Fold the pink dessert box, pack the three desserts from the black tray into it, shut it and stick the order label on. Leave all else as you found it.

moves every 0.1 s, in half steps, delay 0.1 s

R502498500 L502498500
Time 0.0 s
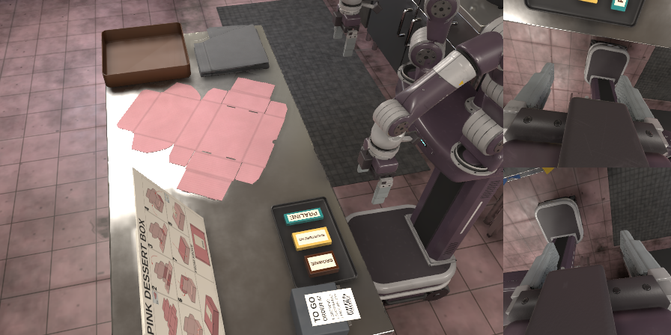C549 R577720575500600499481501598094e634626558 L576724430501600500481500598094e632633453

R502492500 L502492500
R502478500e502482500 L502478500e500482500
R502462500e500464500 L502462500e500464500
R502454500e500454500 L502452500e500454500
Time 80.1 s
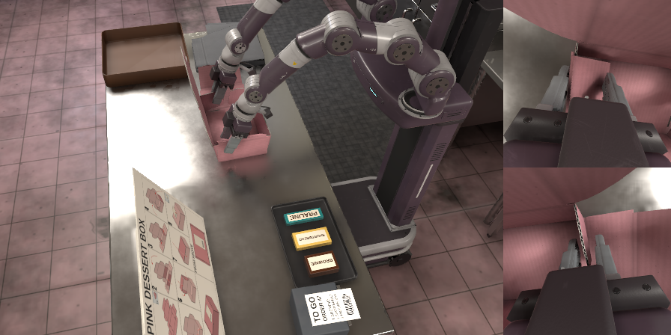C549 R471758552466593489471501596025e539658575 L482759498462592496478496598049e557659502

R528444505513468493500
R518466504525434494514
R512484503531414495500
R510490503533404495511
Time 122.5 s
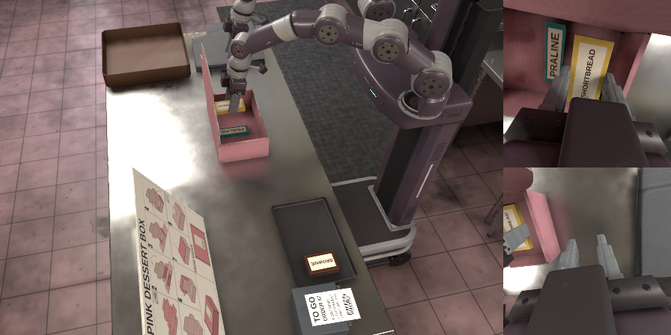C549 R483733581474596488478506597030e553635593 L484758538483599497479500598049e554669524

L502562498
L502544498
L502532498500500500513
hold
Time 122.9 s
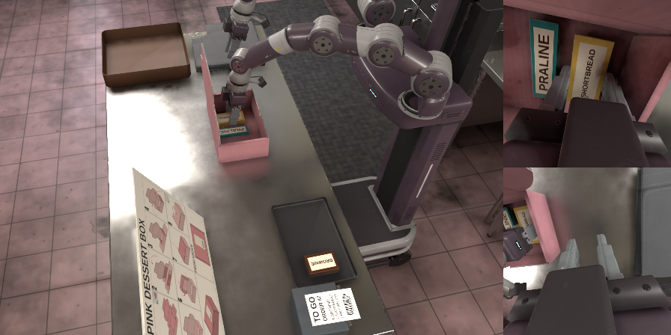C549 R483733581474596488478506597030e553635593 L484768538483599497479500598050e553675524

L502504498
hold
hold
hold
L502468498
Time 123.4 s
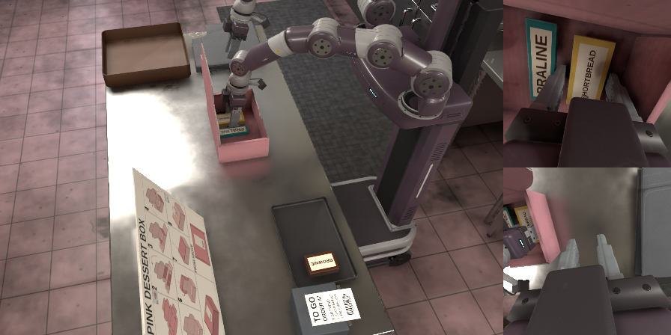C549 R483733581474596488478506597030e553635593 L484770538483599497479500598062e552677524

L504436498
L504402498
L509390491
L525414452
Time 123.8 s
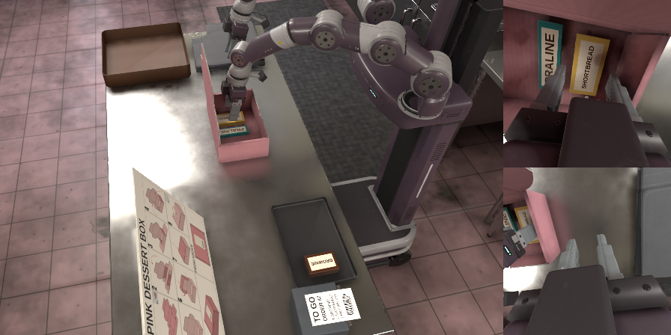C549 R483733581474596488478506597030e553635593 L484755538483598497479500598062e556665523

L545450410500500500503
L558480381
L565494370
L568500366
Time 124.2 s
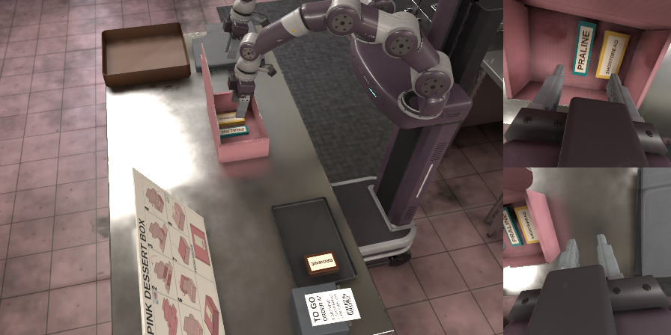C549 R483733581474596488478506597030e553635593 L493746519482598497479499598065e564650511

L566502368498498498500
L566502368
L566502368498498498504
L566500368
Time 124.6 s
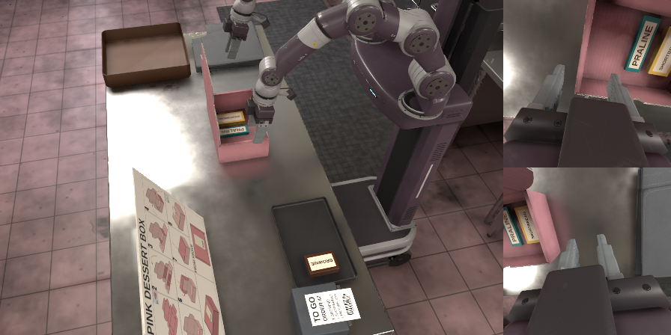C549 R483733581474596488478506597030e553635593 L505747495483598497479499598065e569644500

L568502366498500500503
L568502366
L566502368
L564500368
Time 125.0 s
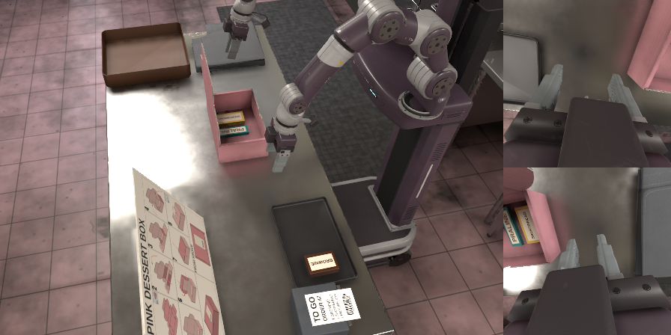C549 R483733580474596488478506597030e553635593 L519747467482598497479499598070e576640486

L566502368498498498503
L565502370
L565500370
L565500370
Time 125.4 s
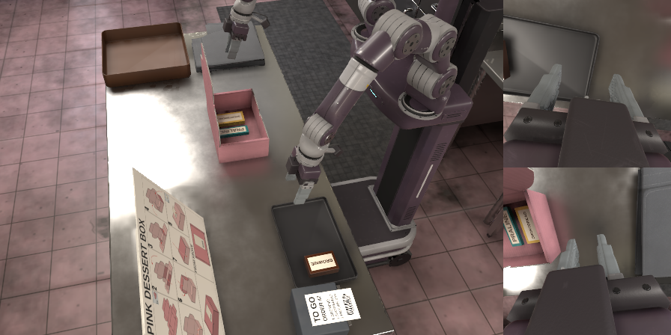C549 R483733580474596488478506597030e553635593 L533748440483598498478499598073e583642472

L566502368498500500503
L559508373
L550518382
L529532410
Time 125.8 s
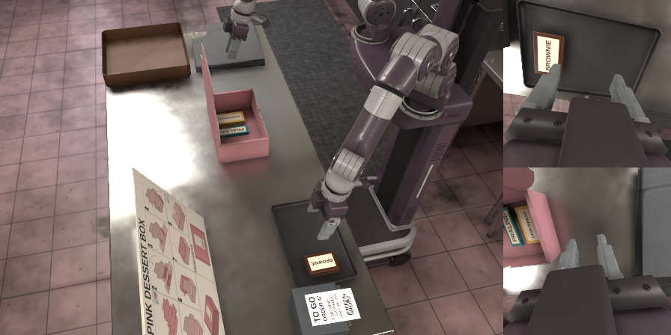C549 R483733580474596488478506597030e553635593 L546748413483598498478498598076e590647457

L510540441
L501528468496498500500
hold
hold
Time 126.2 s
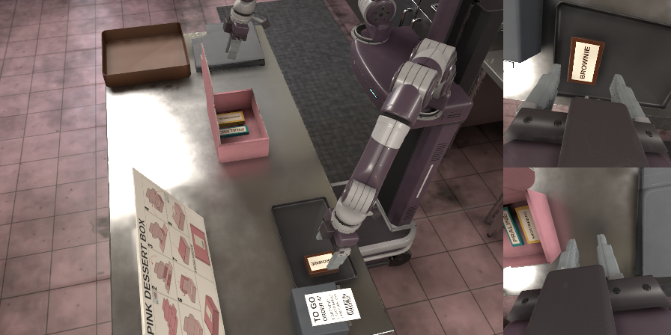C549 R483733580474596488478506597030e553635593 L549756399483599497478499598076e590657448

L502498504
L500502502500500500497
L498520498500500500497
L498540496
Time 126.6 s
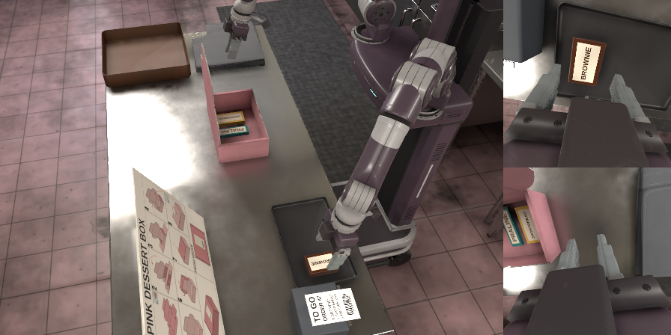C549 R483733580474596488478506597030e553635593 L549756399483599497478500597073e590658448

L498548498
L500544500
L502538502
L502530502498502500478
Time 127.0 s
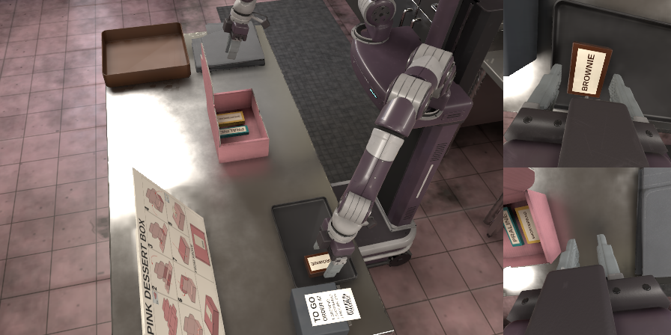C549 R483733580474596488478506597030e553635593 L549766398483599497478499597073e588665445

L502516502
hold
hold
L502508502500500500496
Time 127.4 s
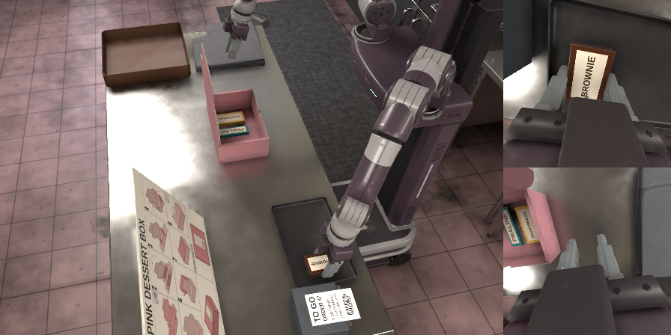C549 R483733580474596488478506597030e553635593 L549769398483599496479500598054e588666445

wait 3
L502480502
L502448504
L499408508
L496390522
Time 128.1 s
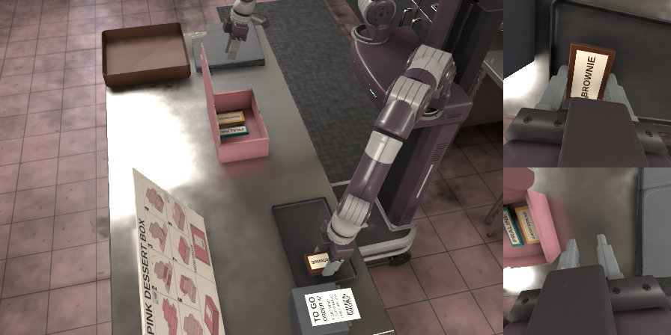C549 R483733580474596488478506597030e553635593 L549762398483599496478500598054e589659447

L476402556
L457434592
L442466617
L437488626
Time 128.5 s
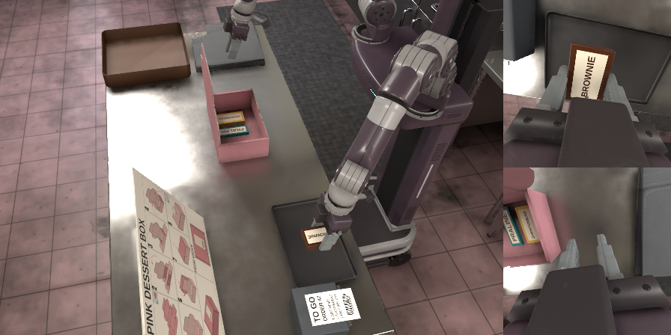C549 R483733580474596488478506597030e553635593 L542745411483598495478501598054e587646460

L439496628
L439496628
L439496628
L437498628
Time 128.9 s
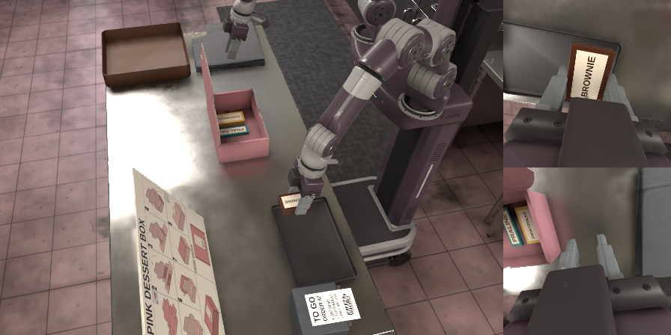C549 R483733580474596488478506597030e553635593 L528745437484599495478501598054e580642473

L437498628
L437498628
L437496628
L437496628
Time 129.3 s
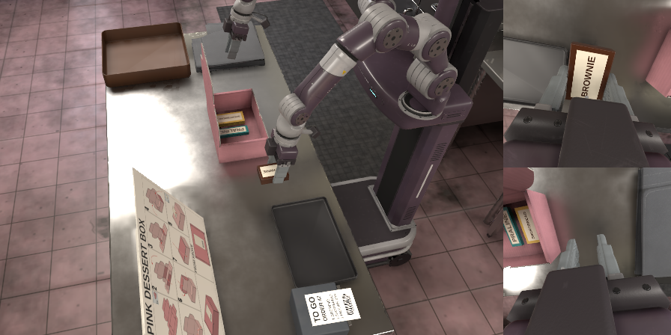C549 R483733580474596488478506597030e553635593 L514745464484599495478501598054e573643487

L437498628
L437498626
L439496623
L444496613
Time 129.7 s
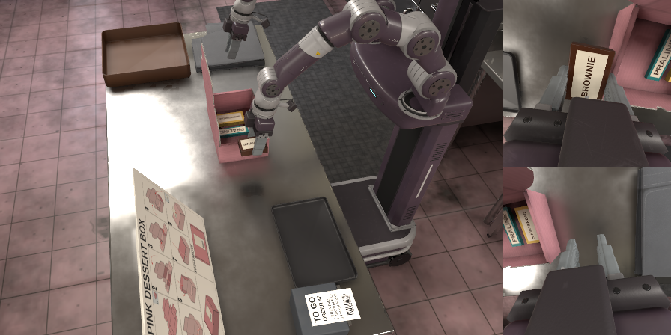C549 R483733580474596488478506597030e553635593 L502745487484599495478501598054e567646497

L454496594502502502500
L467498571
L482498538
hold
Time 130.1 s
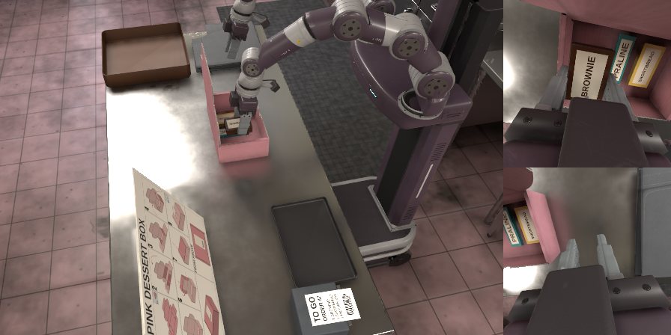C549 R483733581474596488478506597030e553635593 L491745507484599496479501598054e561652508

hold
hold
L504520498
L504546498502500500500
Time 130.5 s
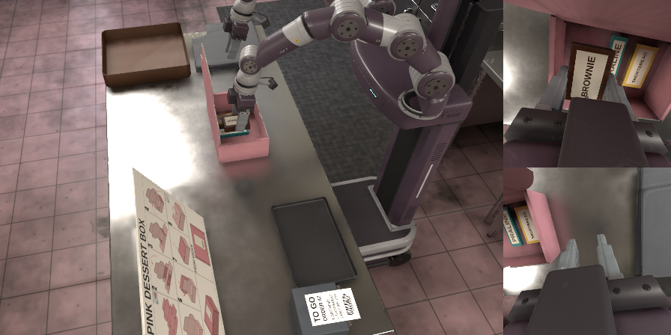C549 R483733580474596488478506597030e553635593 L490745508483598496479500598054e561653508

L502570498
L500576500
L502574500
L502560500
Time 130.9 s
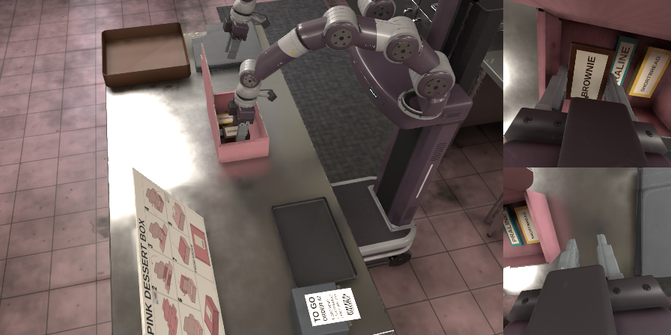C549 R483733581474596488478506597030e553635593 L491761508484599497479500598054e556662507

L502544500
L502530498500500502513
L502514498
hold
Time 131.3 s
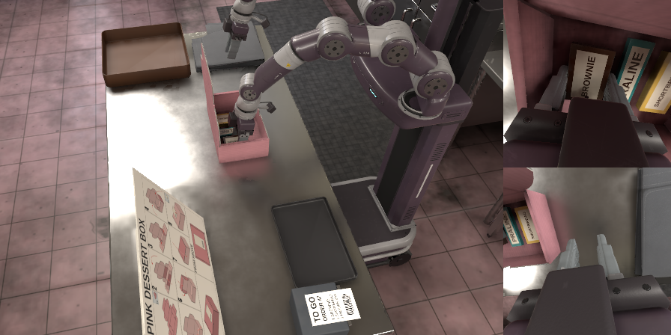C549 R483733581474596488478506597030e553635593 L491769508483598497479500598060e555667508

hold
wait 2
R504484484504490502500 L504474500
R503468466510478505504 L504444500
R505452448515464510500 L504414498
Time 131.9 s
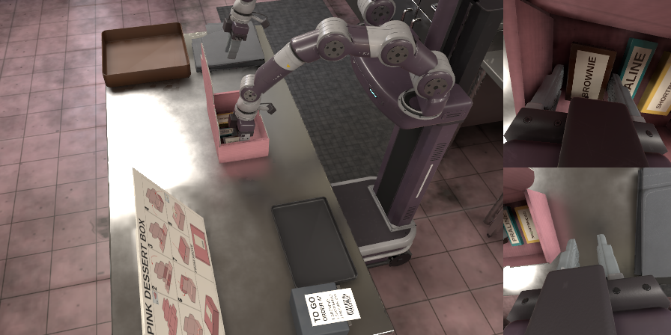C549 R483731578474596488473504596030e555634591 L491766508483598497479500598067e556663508

R506442438519456512504 L505400494498504500496
R507432426523450514500 L502394482494522499500
R504424418524446517503 L499398468488542501495
R505424414524444517500 L497412451480562502500
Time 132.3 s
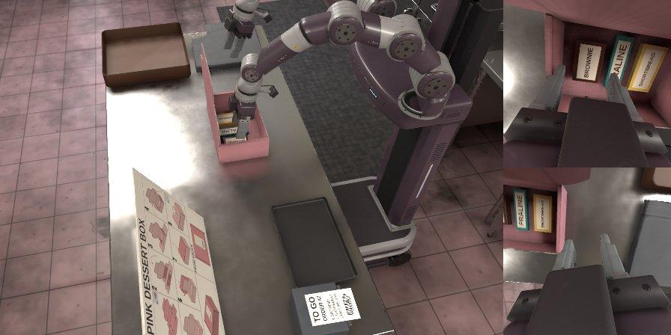C549 R484719565468594493443487581041e562629584 L491746506482598496490503599058e562651506

R504424416524442517504 L496424441476574504494
R505424414525442515500 L496428437476580504500
R505422414525442515503 L496428439473582505495
R505424414524442517500 L496428439473582505500
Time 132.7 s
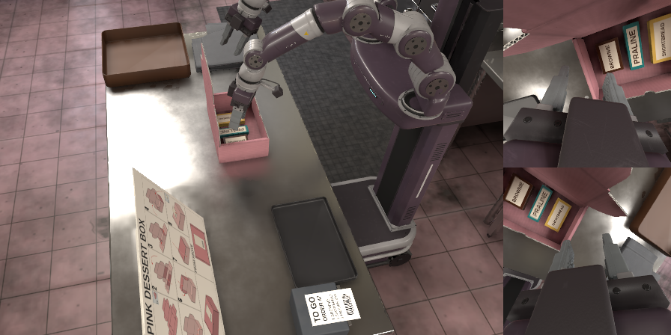C549 R485703546459591494418466547048e568626578 L489730493475596491542519589047e568642501

R500426418524444517500 L492432443474580503497
R481440426524444517500 L475438449474580503500
R458460441523446514500 L456452461476576504500
R448480461517458512500 L442472478481560504500
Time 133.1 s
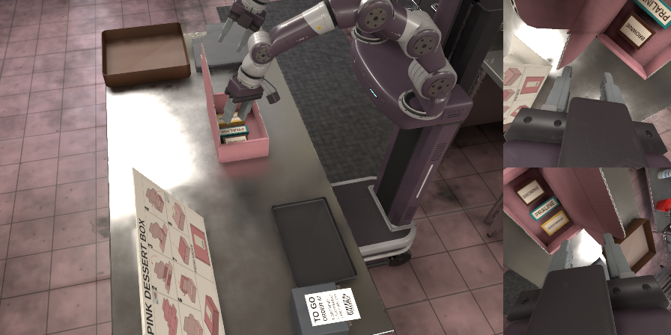C549 R483689530451587492413451503048e567628572 L486716482467594491583533545044e570640496

R450492477513470509500 L441488492486542503500
R471498491505484507500 L464496500492522503500
R492498501
hold
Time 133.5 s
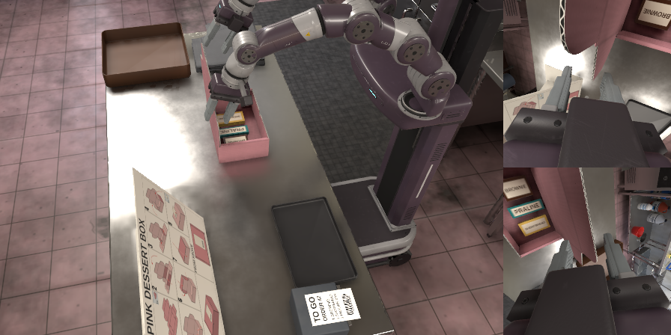C549 R474688524449585489417448482048e563632569 L475714480464593493591537519044e565645495

R506496503500500500500
hold
hold
hold
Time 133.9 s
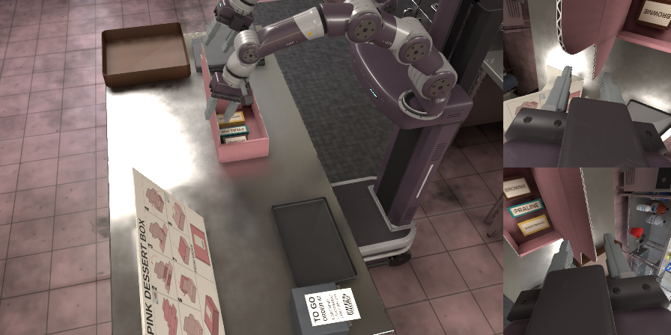C549 R475687525449585489417447482048e562632569 L476714480463593492591538519044e565645495

hold
L504496504
hold
L502496504
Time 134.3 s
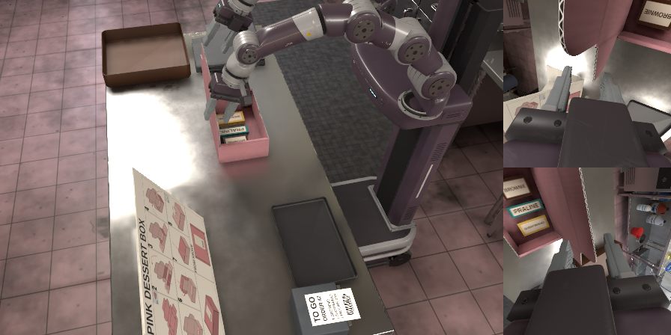C549 R475687525449585489417447482048e563632569 L476714480463593492591538519044e565645495

hold
hold
hold
L500516500500502498500
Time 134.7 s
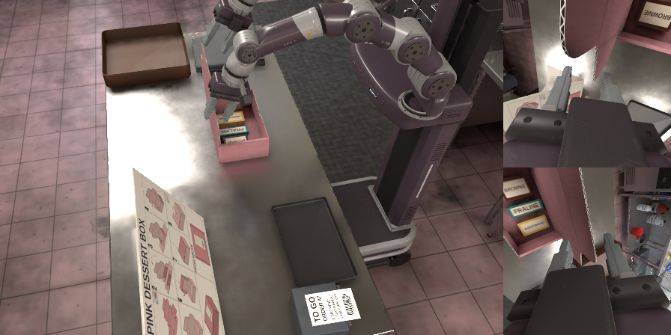C549 R475687525449585489417448482048e563632569 L476714480463593492591538519044e565645495

L498532500498504496497
L500542500501502494500
L502542500501502492500
L504540500501500494500
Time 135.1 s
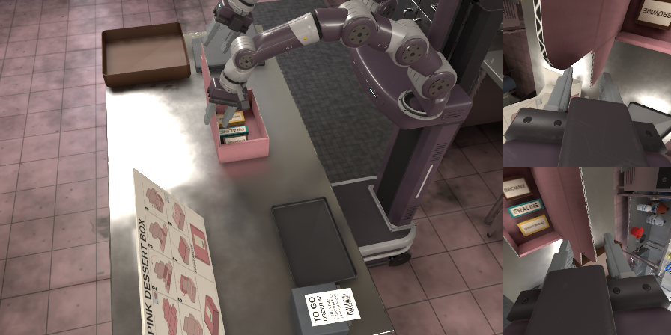C549 R475687525449585489417447482048e563632569 L475721480466594493592534518041e562650495

L506538501501500494485
L508530503
L512520503500500498483
L521510506500498498500
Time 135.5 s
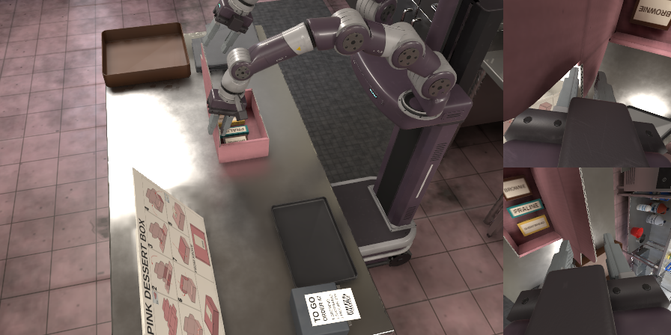C549 R475687525449585489417447482048e563632569 L476728480470595494593531518015e560653494

L527506507502498498495
L529504507502498496495
L528500505
L520500504500500498500
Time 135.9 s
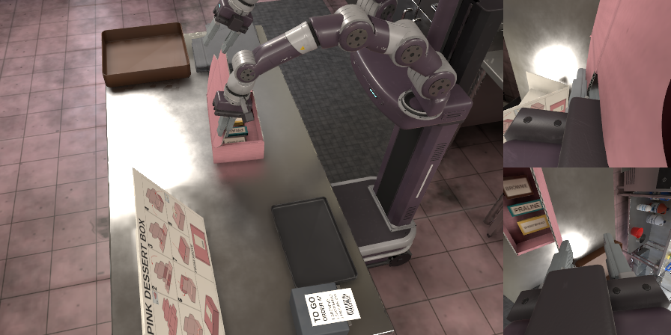C549 R475687525449585489417448482048e563632569 L481730481472596494594528520006e563649495

L514500503500500498500
hold
hold
hold
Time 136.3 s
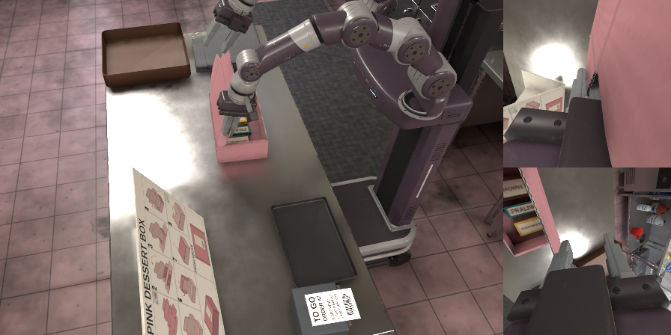C549 R475687525449585489417447482048e562632569 L483730482473596494594527520006e564648495

R496512502500504500516
R488526499500508498528
R486530499500508498500
R490526499500506498500
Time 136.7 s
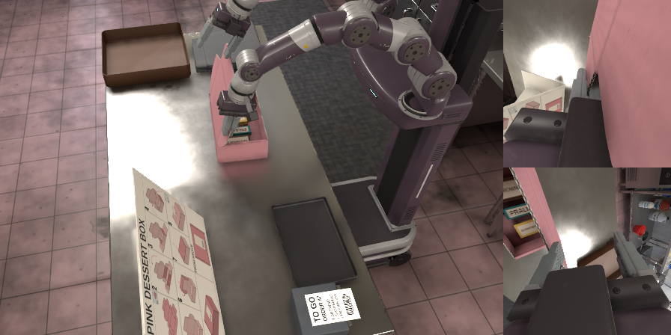C549 R472692524449586491416449485076e560635567 L483730482473596494594527520006e564648495

R504518502501504494500
R518512504501502492500
R526510505501500494500
R530514505501500494500
